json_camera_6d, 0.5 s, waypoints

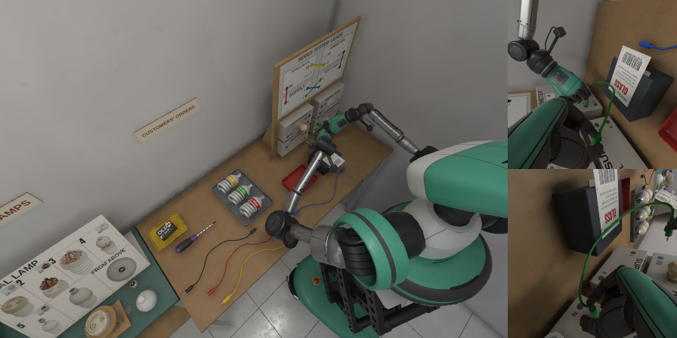R 381 -217 1271, -27 -16 95, -71 70 -9, 6, tips 15 30 125, 17 59 124, 6 43 74, -10 40 66, -21 39 59. L 265 -109 1108, -44 4 90, -80 44 -41, 1, tips 15 -35 124, 16 -57 126, 7 -45 62, -10 -43 56, -22 -42 51. Base. Camera 1053, -4 -55 -84
{"right": {"position": [0.381, -0.217, 1.271], "rotation": [0.652, 0.695, 0.304, -0.708, 0.701, -0.086], "gripper": 0.006, "thumb": [0.015, 0.030, 0.125], "index": [0.017, 0.059, 0.124], "middle": [0.006, 0.043, 0.074], "ring": [-0.010, 0.040, 0.066], "little": [-0.021, 0.039, 0.059]}, "left": {"position": [0.265, -0.109, 1.108], "rotation": [0.412, 0.896, 0.163, -0.800, 0.442, -0.407], "gripper": 0.001, "thumb": [0.015, -0.035, 0.124], "index": [0.016, -0.057, 0.126], "middle": [0.007, -0.045, 0.062], "ring": [-0.010, -0.043, 0.056], "little": [-0.022, -0.042, 0.051]}, "base": [0.000, 0.000, 0.000]}

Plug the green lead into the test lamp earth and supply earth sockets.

{"right": {"position": [0.373, -0.226, 1.275], "rotation": [0.645, 0.694, 0.320, -0.712, 0.698, -0.080], "gripper": 0.009, "thumb": [0.015, 0.030, 0.125], "index": [0.014, 0.064, 0.126], "middle": [0.007, 0.043, 0.073], "ring": [-0.010, 0.040, 0.066], "little": [-0.021, 0.039, 0.059]}, "left": {"position": [0.264, -0.109, 1.109], "rotation": [0.413, 0.897, 0.161, -0.800, 0.441, -0.407], "gripper": 0.000, "thumb": [0.017, -0.050, 0.119], "index": [0.018, -0.044, 0.121], "middle": [0.007, -0.045, 0.063], "ring": [-0.010, -0.043, 0.056], "little": [-0.022, -0.042, 0.050]}, "base": [0.000, 0.000, 0.000]}
